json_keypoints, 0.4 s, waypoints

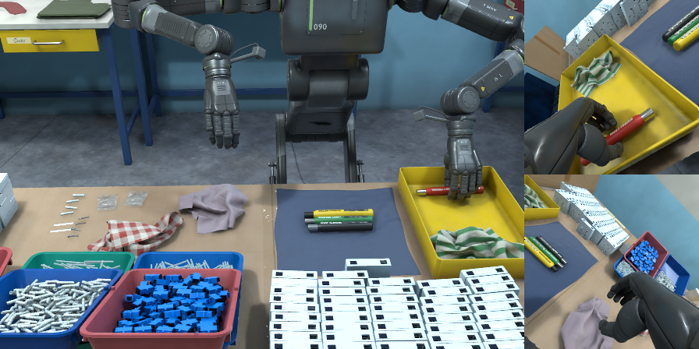R 423 -282 193, 0 0 -100, 99 16 0, 40, tips 15 20 125, 21 74 125, 4 75 125, -12 75 122, -27 77 109. L 407 267 23, -9 0 -100, -100 0 9, 30, tips 15 -24 125, 21 -69 126, 4 -70 126, -12 -70 122, -28 -71 109. Base. Camera 1562 -225 808, -85 1 -53, 2 100 -1
{"right": {"points": [422.9, -281.8, 313.0, 393.9, -286.9, 192.9, 452.7, -277.1, 193.1], "thumb": [14.8, 19.7, 124.8], "index": [21.0, 74.0, 125.4], "middle": [4.1, 74.7, 125.0], "ring": [-12.4, 75.2, 121.8], "little": [-27.4, 77.0, 109.3]}, "left": {"points": [418.1, 266.6, 142.1, 382.3, 267.1, 24.8, 432.6, 267.0, 20.4], "thumb": [15.4, -23.8, 124.7], "index": [21.1, -68.9, 125.7], "middle": [4.3, -69.7, 125.7], "ring": [-12.4, -70.0, 122.0], "little": [-27.9, -71.5, 108.9]}, "base": [0.0, 0.0, 0.000]}

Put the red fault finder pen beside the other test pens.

{"right": {"points": [423.2, -282.5, 312.7, 394.1, -287.7, 192.7, 453.1, -277.8, 192.8], "thumb": [14.9, 19.4, 124.8], "index": [20.9, 74.2, 125.4], "middle": [4.1, 74.6, 125.8], "ring": [-12.4, 74.4, 121.7], "little": [-27.3, 77.3, 109.3]}, "left": {"points": [416.9, 267.1, 141.3, 387.1, 267.7, 23.4, 426.4, 267.6, 20.1], "thumb": [15.4, -29.8, 124.7], "index": [21.1, -62.9, 125.7], "middle": [4.3, -63.7, 125.7], "ring": [-12.4, -64.0, 122.0], "little": [-27.9, -66.5, 108.9]}, "base": [-0.2, 0.4, 0.000]}
